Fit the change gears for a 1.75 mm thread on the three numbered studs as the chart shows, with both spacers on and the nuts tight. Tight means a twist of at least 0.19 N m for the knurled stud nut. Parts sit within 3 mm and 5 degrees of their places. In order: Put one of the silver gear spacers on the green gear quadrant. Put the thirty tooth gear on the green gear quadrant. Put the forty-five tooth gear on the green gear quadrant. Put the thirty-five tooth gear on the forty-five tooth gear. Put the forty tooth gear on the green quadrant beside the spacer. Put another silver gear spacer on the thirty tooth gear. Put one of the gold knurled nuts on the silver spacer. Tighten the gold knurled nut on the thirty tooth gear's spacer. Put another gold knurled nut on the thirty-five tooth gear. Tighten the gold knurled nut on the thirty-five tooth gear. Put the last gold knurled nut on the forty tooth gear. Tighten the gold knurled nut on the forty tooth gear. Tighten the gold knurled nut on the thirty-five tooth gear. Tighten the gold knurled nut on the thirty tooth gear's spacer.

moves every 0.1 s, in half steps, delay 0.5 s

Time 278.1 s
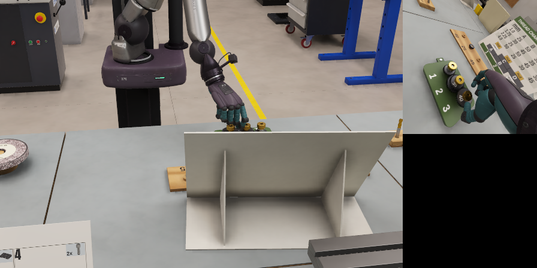C527 R523660569500600500567500426025t516519607i516575609m506544574r490540566l478539559e488535633

R498504502500486500500t501501501i500502501m500500501r500500501l500500501
R498508500500486500500
R498510502500488500500r500500501
R498512502500490498500
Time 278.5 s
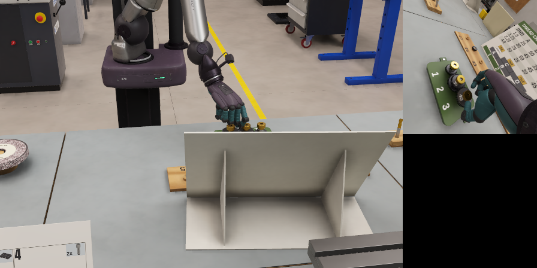C527 R523660569500600500573500431020t516522606i517570607m506544573r490540565l479539559e486534630

R498512502500492498500
R498512500500494498500
R498510500500496500500
hold
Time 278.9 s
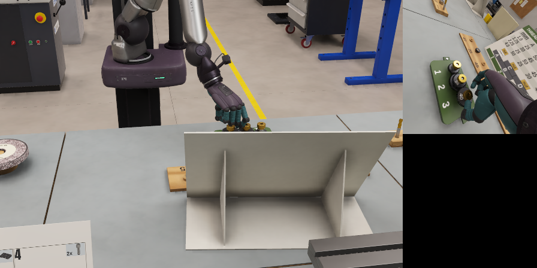C527 R523661569500600500578500437019t517523607i517571608m506544574r490540566l479539559e486535628

hold
hold
hold
Rt500502499i500498499
